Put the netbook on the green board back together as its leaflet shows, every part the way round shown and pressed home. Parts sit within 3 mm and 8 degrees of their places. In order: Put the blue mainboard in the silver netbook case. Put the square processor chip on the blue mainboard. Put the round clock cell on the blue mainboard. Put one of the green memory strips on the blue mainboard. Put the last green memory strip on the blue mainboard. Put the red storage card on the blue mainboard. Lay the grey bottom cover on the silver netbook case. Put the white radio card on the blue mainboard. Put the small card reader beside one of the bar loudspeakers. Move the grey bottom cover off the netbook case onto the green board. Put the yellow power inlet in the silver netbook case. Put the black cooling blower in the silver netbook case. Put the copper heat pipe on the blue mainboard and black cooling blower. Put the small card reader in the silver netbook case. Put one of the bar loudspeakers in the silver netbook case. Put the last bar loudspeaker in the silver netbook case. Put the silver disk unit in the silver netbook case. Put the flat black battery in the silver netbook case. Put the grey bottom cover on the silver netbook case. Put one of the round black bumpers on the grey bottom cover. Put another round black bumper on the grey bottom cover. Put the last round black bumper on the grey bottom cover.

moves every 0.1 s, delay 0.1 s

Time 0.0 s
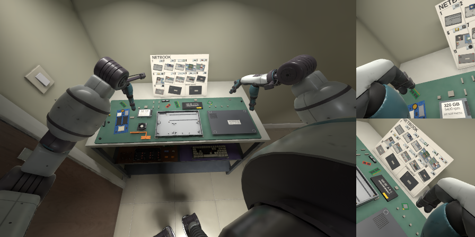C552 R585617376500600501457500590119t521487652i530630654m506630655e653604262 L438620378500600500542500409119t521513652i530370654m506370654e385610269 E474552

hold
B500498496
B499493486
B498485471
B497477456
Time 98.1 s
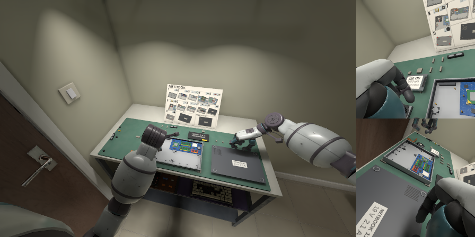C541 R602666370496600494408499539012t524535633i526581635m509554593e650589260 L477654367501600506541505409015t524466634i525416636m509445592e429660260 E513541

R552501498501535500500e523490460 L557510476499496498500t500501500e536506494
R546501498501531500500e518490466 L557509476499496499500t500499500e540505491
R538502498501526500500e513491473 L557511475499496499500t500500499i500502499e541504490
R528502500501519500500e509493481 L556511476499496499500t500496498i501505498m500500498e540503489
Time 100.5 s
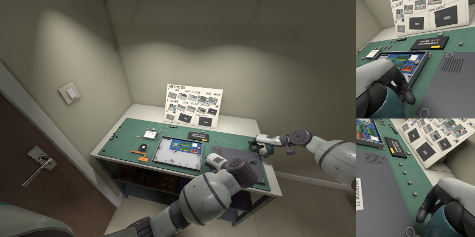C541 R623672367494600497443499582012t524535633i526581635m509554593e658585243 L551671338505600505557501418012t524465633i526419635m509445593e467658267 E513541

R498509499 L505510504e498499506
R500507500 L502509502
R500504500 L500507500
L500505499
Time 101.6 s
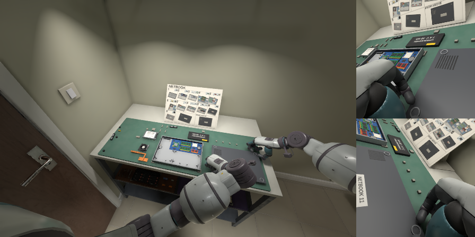C541 R623674367494600497442499582011t524536633i526581635m509554593e658587243 L552675339506600505557501418011t524464633i526419635m509445593e466658268 E513541

Rt500504500i500495500
Ri501495500 Lt500498500i501504500
Ri500495500 Li500504500
Rt500502500i500495500 Lt500499500i500504500
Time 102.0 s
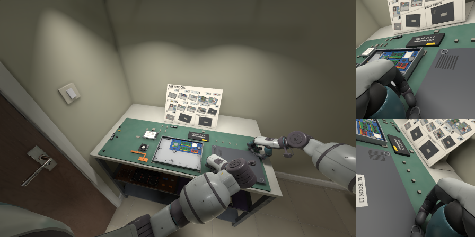C541 R623674367494600497442499582004t524540633i527575635m509554593e658587243 L552675339506600505557501418005t524460633i527425635m509445593e466658268 E513541

Rt500503500i500501500 Lt500497501i500504501
Rt500500501i500501500 Lt500500501i500499500
Rt501502498i501496498m500500498 Lt500497498i500503498m500500499
Rt501505497i501492497m500499496 Lt500494496i501507496m500501496
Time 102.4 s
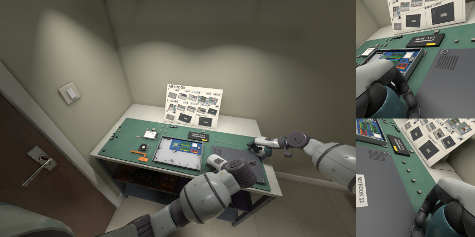C541 R623674367494600497442499582003t524541633i527575635m509554593e658587243 L552675339506600505557501418004t524460633i527426635m509445592e466658268 E513541

Rt501509496i502489495 Lt501491496i502510495
Rm500500496 Lm500500496
Rm500500496 Lt501490496i502510496m500500496
Rm500500496 Lm500500496
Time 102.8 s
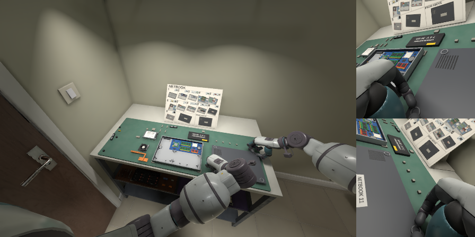C541 R623674367494600497442499582003t524541633i527574635m509554587e658587243 L552675339506600505557501418003t524460633i527426635m509446587e466658268 E513541

R500498500m500500496 L500498501m500500496
R499495500 L500495501
R498488500m500500496 L498488501t501491496i502509496m500500496
R494483501t501508496i502491496m500500496 L495483501t501492497i501508496
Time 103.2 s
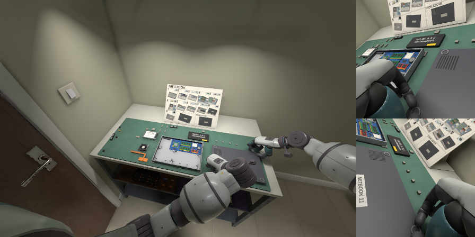C541 R622672367494600497442499582003t524540633i527574635m509554583e658586242 L552673339505600505557501418003t525460633i527426636m509446582e466658268 E513541

R484482503t501509496i502490495m500501497 L485482503t501491496i501509495m500499497
R473484506i502491496m500501498 L474484506t500490496i501510495m500499498e487503496
R463487509i501490495m500502499 L463487510t501489495m500499498e480504493
R457489511t501510496m500501499 L458490511m500499499
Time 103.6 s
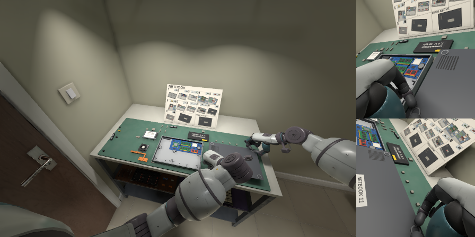C541 R613666369494600498442499582003t525540633i527574636m509555579e658584245 L542666342506600505557501418004t524460633i527426636m509445579e461659268 E513541

R455492511m500501499 L455492512t501490495
R455494511t501508496i502491495e492503520 L455494511t501491496i502509495
R455495511t501509496i502490495e491502521 L455495511t501490495i502510494
R455496511t501506497i502493497 L455496511t501491496i502509495
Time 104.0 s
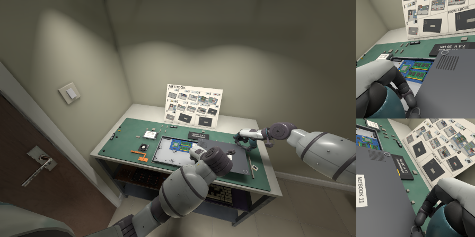C541 R595663374494600497442499582004t524540633i527574636m509556578e655585253 L525664346506600505557501418004t524460633i527426636m509444578e448660268 E513541

R454497511t501504498i501495498 L455497512t501492497i502508496e463499499
R454498511t500505498 L455498511500500500500t501495498i501505497e463498499
R454499511t500506498i500494497 L455498511t501494497i501506496e463498497
R454499511t500507497i501493496 L455498512t501493497i501507496e465497496
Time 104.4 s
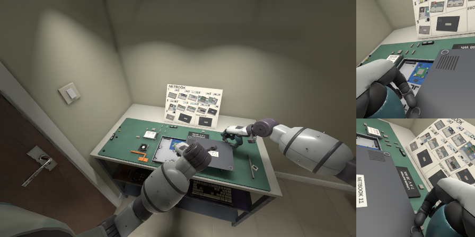C541 R576662379494600497442499582004t524540633i527573636m509556578e649588262 L506663351506600505557501418004t524460633i527426636m509444579e433659267 E513541

R455499510t501506497i501494497 L455499512t501496498i501505498e465496495
R455500510t501507497i501493497 L455500511t501495497i501506497e464495494
R455500511t501508496i502492496 L455501511t501493497i501507497e464494493
R454501511t501507497i502493497 L455501511t501494497i501506497e465493492
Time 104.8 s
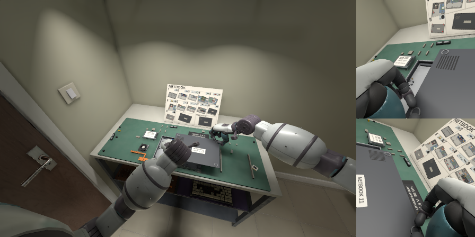C541 R558662383494600497442499582004t524540633i527573636m509556578e641592272 L488662356506600505557501418004t524460633i527427635m509444579e419657265 E513541

R454502511t501506497i501494497 L455502511t501493497e466492491
R454502511t501507497i501493496 L455501512t501495498i501505497e466491491
R454503511t500508496i501492495 L455503511e467491491
R455504511t501510496i502491495 L455503511e467490490
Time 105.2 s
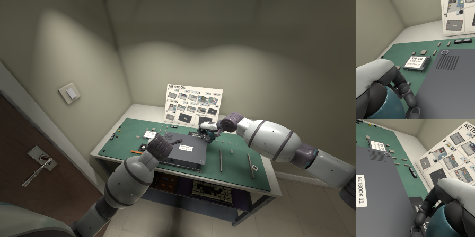C541 R540662388494600497442499582004t524540633i527573636m509556578e631595282 L469663361506600505557501418004t524460633i527426635m509444578e405653261 E513541

R455505510t501511495i502490495 L455504511t501494497i501506497e468489489
R455504511 L456503512t501495498i501505498e470488489
R457506510 L458507510t501494497i501506497e472489488
R461509509 L462509509t501495498i501505498e475490488
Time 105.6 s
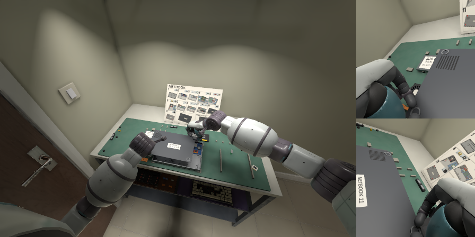C541 R522665393494600497442499582004t524540634i527573636m509556578e619599292 L451665365506600505557500418004t524460633i527426635m509444579e393649257 E513541

R469511507 L470510507t501494498i501506497
R478512505 L479510506t501495498i501505497
R489513502 L490512502t501494498i501506497
R497511500 L497510501t501495498i501505497
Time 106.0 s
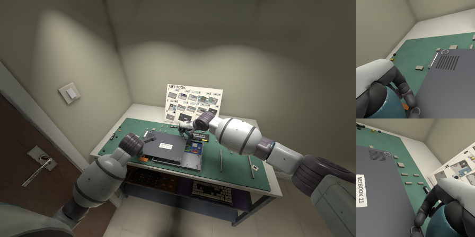C541 R512669395494600497442499582004t524540634i527573636m509556578e612602296 L442670368506600504557500418004t524460633i527426635m509444579e387646253 E513541

L501505500t501494497i501506497
Rt501509496i501492496 Lt501496498i501505498
R500500500t501508496i501493496 Lt501495498
Rt500505498i500496498
hold
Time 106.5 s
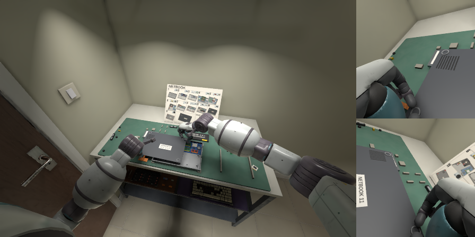C541 R512671395494600497442499582004t524540633i527573636m509556578e611603295 L442671368506600505557501418004t524460633i527426636m509444579e387647253 E513541

R500501500 L500501500
R500502500 L500502500t501496498
R500504500 L500503500
R500504500 L500504500
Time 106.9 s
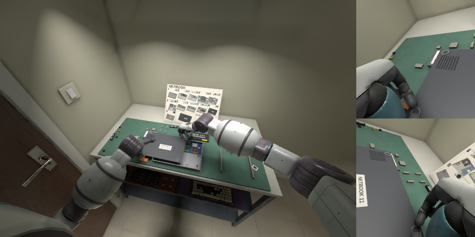C541 R512671395494600497442499582004t524540634i527573636m509556578e611604295 L442672368506600505557501418004t524460633i527427636m509444579e387647252 E513541

R500503500 L500504500
R500502500 L500503500
R500502500 L500502500
L500502500
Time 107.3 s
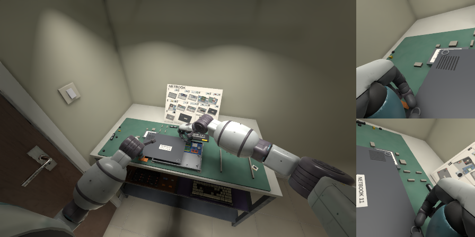C541 R512672395494600497442499582004t524540634i527573636m509556578e611604295 L442673368506600505557501418004t524460633i527427636m509444579e388647252 E513541

L500502500
Rt501506497i501495497
Rt501507497i501494497
Rt501508497i501492496 Lt501494498i501505497
Rt501509496 Lt501493497i501506496
Rt501507497i501493497 Lt501494498i501505498
Rt500502499i500498499 Lt500498499i500502499
R500500500t500499500i500501500 Lt500501500i500500501
Li500499500
Rt500498500i500501500 Lt500502500
Ri500502500 Lt500502500i500498500
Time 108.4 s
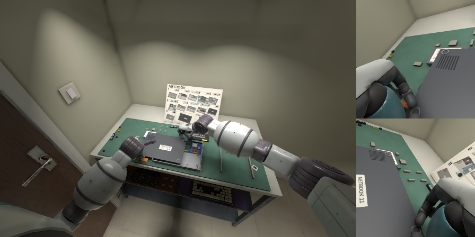C541 R512673395494600497442499582006t524539633i527575635m509556578e611604295 L442673368506600505557501418006t524461633i527426635m509444579e388647252 E513541

Rt500496500i499504500 Lt500505500i499496500
Rt500495500i499504500 Lt500506501i499494501
Lt500505501
Rt500499500i500502500 Li499496500
Lt500501500i500498500
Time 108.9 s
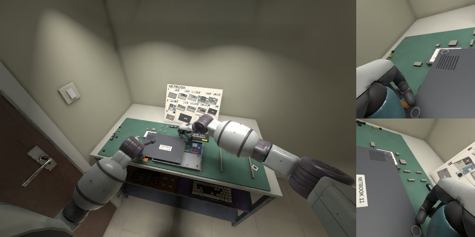C541 R512672395494600497442499582012t524534633i526578635m509556578e611604295 L442673368506600505557501418014t524467633i526420635m509444579e388647252 E513541

Lt500499500i500498500m500502514
L500500500i500501500
Lt501495498i501505498m500500508
R500498500 L500498500t501492497i502509497m500499497
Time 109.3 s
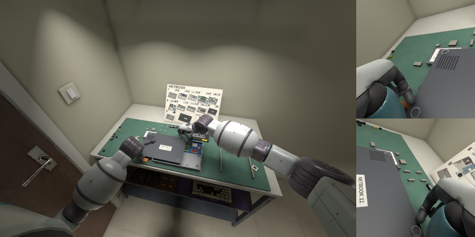C541 R512672395494600497442499582012t524535633i526579635m509556578e611604295 L442673368506600505557501418011t524465633i526421635m509446591e388647252 E513541

R500495500t500501500m500499506 L500495500t501491497i502509497m500500496
R500490500m500500507 L500490500t499502502i499496502m499500503
R500485500t500501500m500500507 L500485500
R500482500m500500507 L500482500t499505502m500500504e497497508
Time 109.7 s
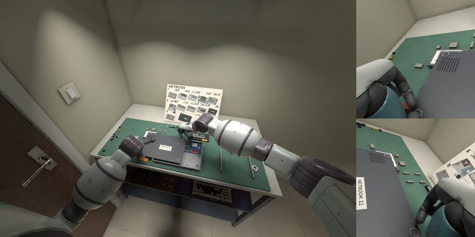C541 R512669395494600498442498582011t524536633i526579635m509555585e611603295 L442670368506600505557501418007t524462633i527422635m508446591e388647253 E513541

R500488500m500499506 L500487500e497497506
Rm500499505 Le498498503
hold
R500500500
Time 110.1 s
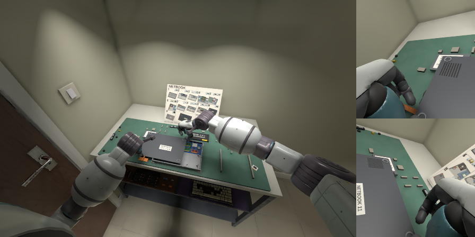C541 R512666395494600497442499582010t524536633i526579635m509554592e612602296 L442667368506600505557501418010t524463633i526421635m509446593e387646255 E513541

hold
R504499498m500500501
R510498494500502499500
R519495490500504499500
R528493485499506499500e525495485
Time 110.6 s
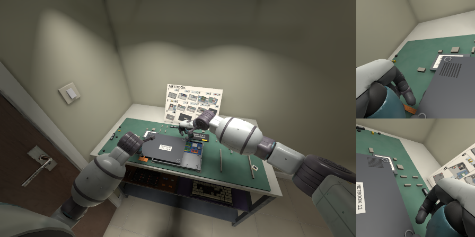C541 R515665394495600498444499583010t524536633i526579635m509554593e616601293 L442667368506600505557501418010t524463633i526421635m509446593e387646254 E513541

R537490480499508499500e532492479
R546488475498510498500
R552486472498511498500
R555486470498512498500
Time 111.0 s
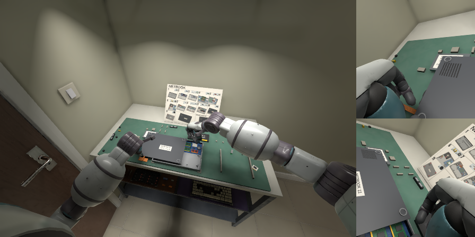C541 R531660385496600497454501589010t524536633i526579635m509554593e630598282 L442666368506600505557501418010t524463633i526421635m509446593e387646254 E513541

R555487470498512498500e539486463
R556486471497512498500
R556486471497512498500
R556486470497512498500
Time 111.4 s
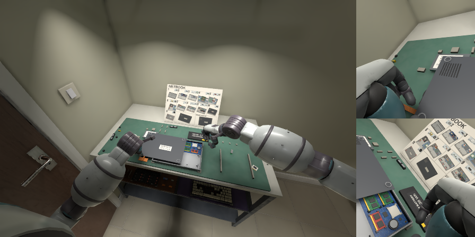C541 R553655372497600495470504595010t524536633i526579635m509554593e645592266 L442666368506600505557501418010t524463633i526421635m509446593e387646254 E513541

R556486470497511498500e531479460
R556485471497511498500e529476460
R556485470497512498500e526476459
R556486470497512498500e524476458
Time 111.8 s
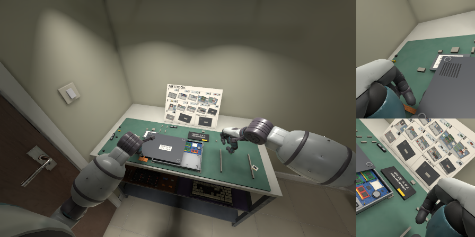C541 R576649360499600493486507599010t524536633i526579635m509554593e657584249 L442666368506600505557501418010t524463633i526421635m509446593e387646254 E513541

R555486471497512499500e521475458
R555486471497512499500e519474458
R550486474497511499500e515475462
R543490477497509499500
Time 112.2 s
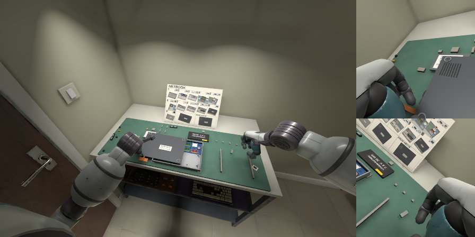C541 R598643348499599490503510599010t524536633i526579635m509554593e665573231 L442666368506600505557501418010t524463633i526420635m509446593e387646254 E513541

R533491483498507499500
R524494487498505499500
R515497492498503499500
hold
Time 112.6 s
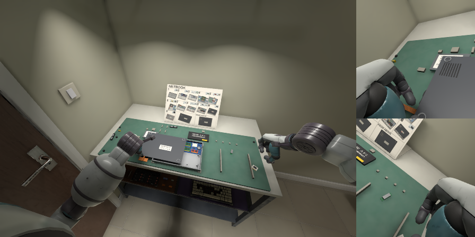C541 R610640341498599487512513598010t524536633i526579635m509554593e667568223 L442667368506600505557501418010t524463633i526421635m509446593e387646255 E513541

hold
R500500501500500500500
hold
Ri499501500
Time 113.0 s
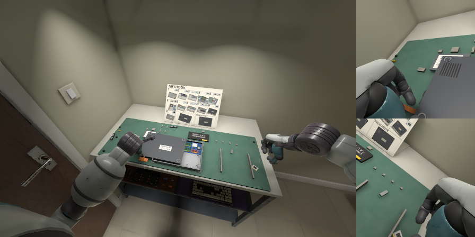C541 R611640340499599487513513598010t524536633i526579635m509554593e667568223 L442666368506600505557501418010t524463633i526421635m509446593e387646255 E513541

Rt500497505i498506507
Rt500485515i496521517
Rt500466520i496538518
Rt500463514i498536509
Rt499472504i500525499
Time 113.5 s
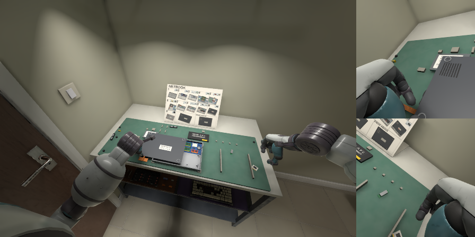C541 R611640340499599487513513598052t524511653i521613655m509554593e667568223 L442666368506600505557501418010t524463633i526421635m509446593e387646255 E513541

Rt498484498
Rt498491498
hold
hold
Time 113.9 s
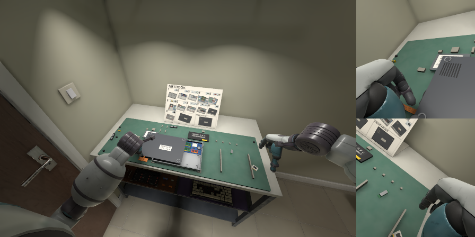C541 R611640340499599487513513598084t521487652i522629653m509554593e667568223 L442666368506600505557501418010t524463633i526420635m509446593e387646255 E513541

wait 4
R501504500501503501500i500493502
R502508501502507503500t500504501i500489502
R504515501503512504500t500507501i500487501
R505519502504515505500t500510501i500488500
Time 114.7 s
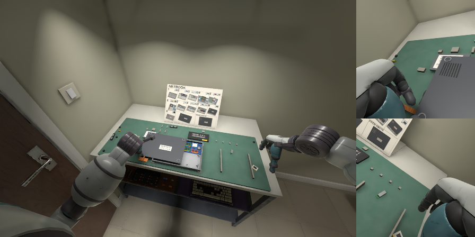C541 R612643341494599490521511597075t522491653i522617655m509554593e667569222 L442666368506600505557501418010t524463633i526420635m509446593e387646255 E513541

R506526502505520507500t500510500i500490500
R507529502507523508500t500510500i500490500
R507532502508525507500t500510500i500490500
R507532502509525506500t500510500i500489500
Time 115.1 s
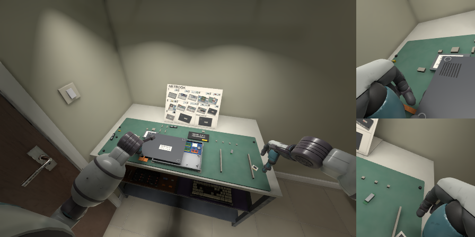C541 R614654342483598501549507587055t522504653i522604654m509554593e666574219 L442666368506600505557501418010t524463633i526420635m509446593e387646255 E513541

R505529501508523505500t500511500i500489500e496515498
R505524500507519503500t499511500i500489500
R503517501506515502500t500511500i501490500
R502513501504510501500t500510500i501490500
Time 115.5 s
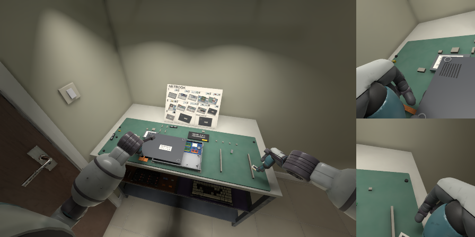C541 R616664343479596516570503571034t521517653i522590654m509554593e665580219 L442667368506600505557501418010t524463633i526421635m509446593e387646255 E513541

R501507500502505500500t500510500i501489500
Rt500510500i501489500
Rt500510500i501496500
Rt500511500i500496500
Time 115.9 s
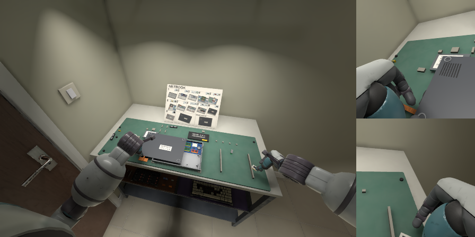C541 R617665344480596519573502568016t521530653i523578655m509554593e664582219 L442667368506600505557501418010t524463633i526420635m509446593e387646255 E513541

R500500500t500511500
Rt500505499i501492499m500500499
Rt500500499i500499500m499500500
Rt500501500
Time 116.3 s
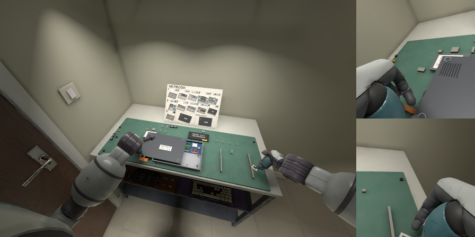C541 R617665344480596519573502568005t522538653i524573654m509554593e664582219 L442667368506600505557501418010t524463633i526420635m509446593e387646255 E513541

Rt500506499i500496499m500500499
Rt501516496i502485495m501500496
Rt500500501i500502501m501500500
Rt500496502i499508502m500500502
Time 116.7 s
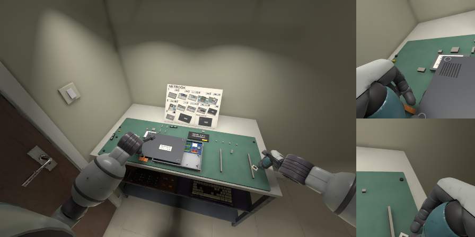C541 R617665344480596519573502568000t522547651i525566653m509554591e664582219 L442667368506600505557501418010t524463633i526420635m509446593e387646255 E513541

hold
R499502501
R498506502501501500500
R497511503
